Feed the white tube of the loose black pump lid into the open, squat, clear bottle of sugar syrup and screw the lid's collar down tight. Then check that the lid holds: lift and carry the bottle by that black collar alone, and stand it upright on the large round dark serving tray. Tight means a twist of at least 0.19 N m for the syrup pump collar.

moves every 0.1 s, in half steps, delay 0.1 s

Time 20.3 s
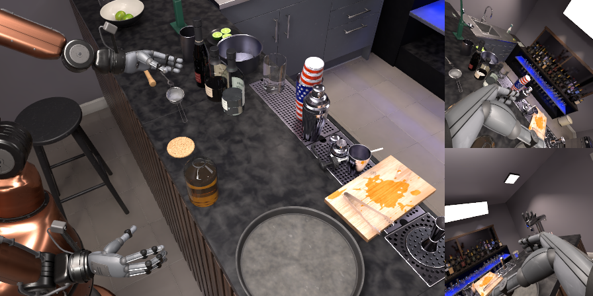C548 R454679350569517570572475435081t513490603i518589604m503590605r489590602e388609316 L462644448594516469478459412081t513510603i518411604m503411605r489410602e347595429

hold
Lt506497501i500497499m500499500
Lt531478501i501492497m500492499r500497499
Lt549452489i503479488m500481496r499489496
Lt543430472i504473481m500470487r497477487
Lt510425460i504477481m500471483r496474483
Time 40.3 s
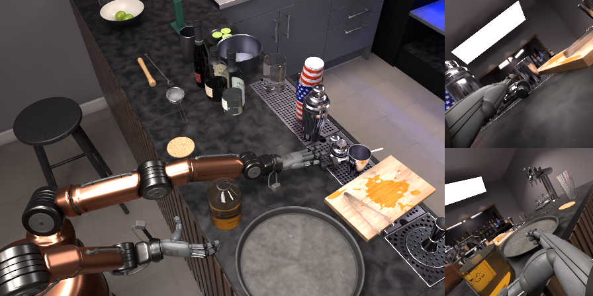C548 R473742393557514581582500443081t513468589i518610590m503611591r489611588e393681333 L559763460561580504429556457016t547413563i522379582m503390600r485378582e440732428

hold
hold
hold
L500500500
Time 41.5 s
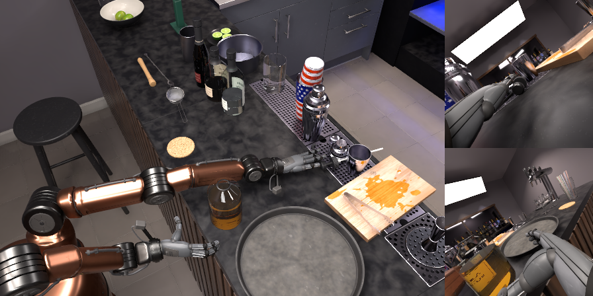C548 R473742393557514581582500443081t513468589i518610590m503611591r489611588e393681333 L560766460561579504429556457016t547413563i522379582m503389600r485378582e440738428

L500498500m500504501
Lm500506503
Lm499508504
Lm499507504
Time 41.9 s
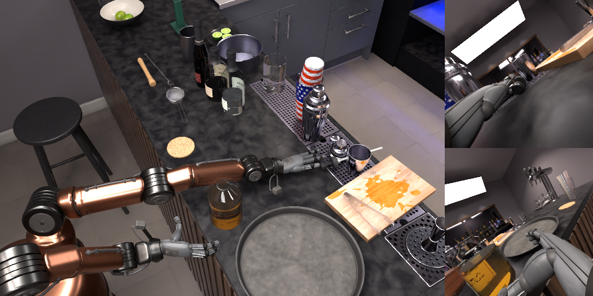C548 R473742393557514581582500443081t513468589i518610590m503611591r489611588e393681333 L560766460561579504429556457016t547413563i522379582m504391600r485378582e440738428

Lm499506504
Lm499504504
Lm499502503
L495502503m499501501
L491502502m500500499
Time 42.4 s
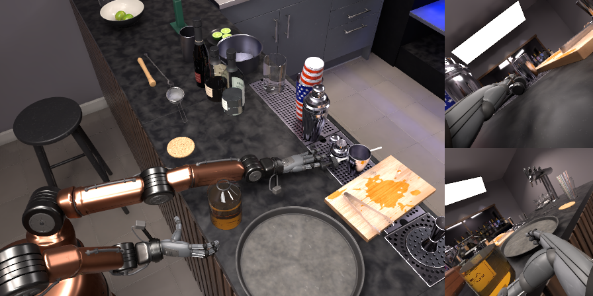C548 R473742393557513581582500443081t513468589i518610590m503611591r489611588e393681333 L560766460561579504429557457015t547413563i522379582m503392602r485378582e440738428

L490500500m499499497
L489498496m500497495
L489498496m500498496
L490496498m500500499
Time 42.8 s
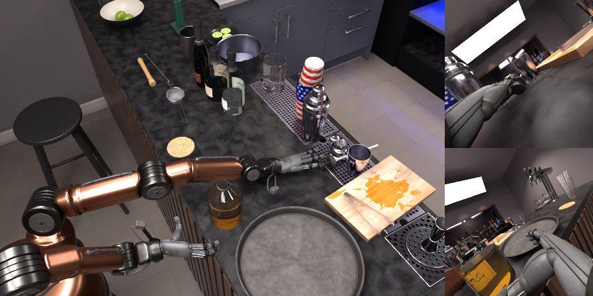C548 R473742393557514581582500443081t513468589i518610590m503611591r489611588e393681333 L558766459561579504429556457016t547413563i522379582m503390599r485378582e439730428

L496498499m500501502
L502500500m500502503
L506504501
L506506501
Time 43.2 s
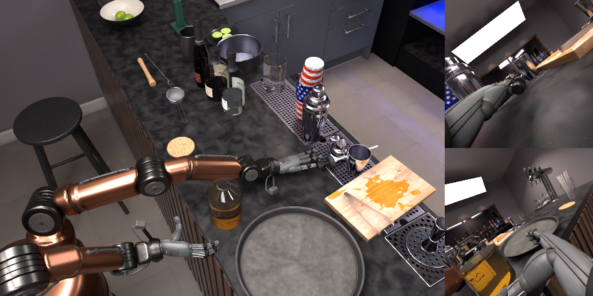C548 R473742393557513581582500443081t513468589i518610590m503611591r489611588e393681333 L557766459561579504429556457016t546413563i522379582m503389598r485378582e439727429

L502506500m501502502
L498506500m501503503
L498504500m501505504
Lm500507505
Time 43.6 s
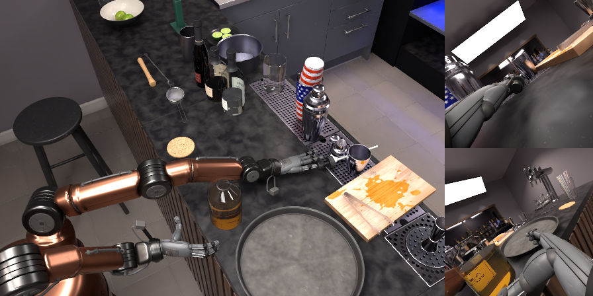C548 R473742393557513581582500443081t513468589i518610590m503611591r489611588e393681333 L558767459561579504429556457017t546413563i522379582m504388599r485378582e439730428

Lm499509505
L500500500500500500500m499510504
Lm498507502
Lm498505501
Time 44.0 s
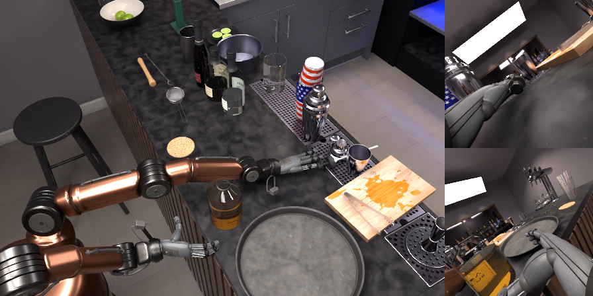C548 R473742393557513581582500443081t513468589i518610590m503611591r489611588e393681333 L558767459562579504430557458015t546413563i522379582m504392601r485378582e439730428

Lm498503499
Lm498501499
Lm499500499
Lm500498501
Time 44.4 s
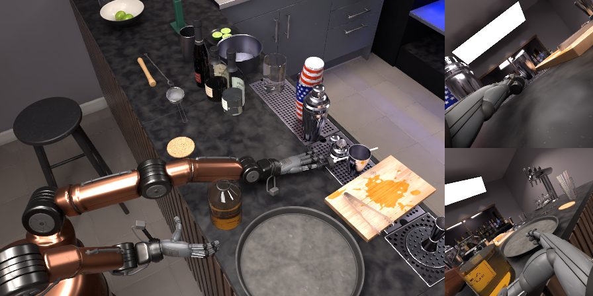C548 R473742393557513581582500443081t513468589i518610590m503611591r489611588e393681333 L558767459561579504430557458015t547413563i522379582m502392599r485378582e439730428

L494498501m501500503
L487498502m502503504
L481496502500500502500m503504504
L477496503m502504503
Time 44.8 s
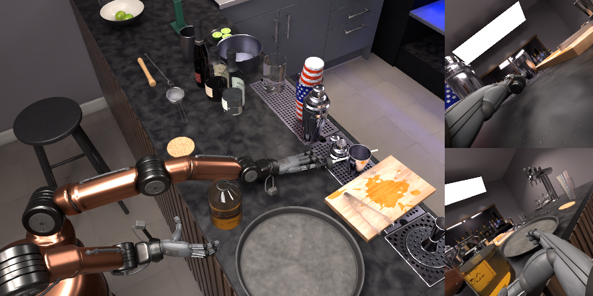C548 R473742393557513581582500443081t513468589i518610590m503611591r489611588e393681333 L556767459561579504429557458016t547413563i522379582m504390601r485378582e439727429

L470496506499504506500m500504502
L464496507498508508500m498502499
L457496510498510510500m495497496
L455494509498512512500m494495494
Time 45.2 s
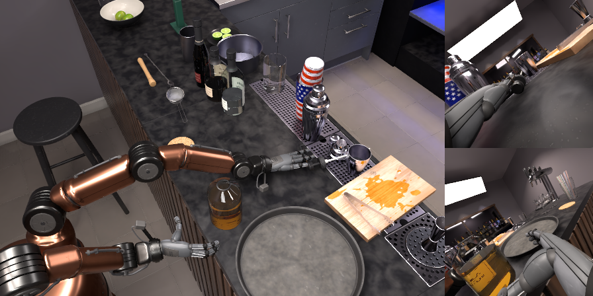C548 R473742393557513581582500443081t513468589i518610590m503611591r489611588e393681333 L549766460558582501425553460015t547413563i522379582m505392601r485378582e435717434

L455492509498514512500m495497495
L456490507496514511500m500501500
L455490509496512511500m503502503
L453492509498512512500
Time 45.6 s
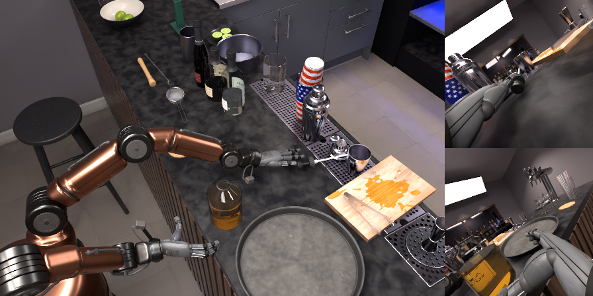C548 R473742393557514581582500443081t513468589i518610590m503611591r489611588e393681333 L539765461550586494417546467017t547413563i522379582m500389597r485378582e427708445

L454494507498514510500
L456494507498514510500m502503503
L455492509498512512500m502505504
L455492509498512512500m502506505
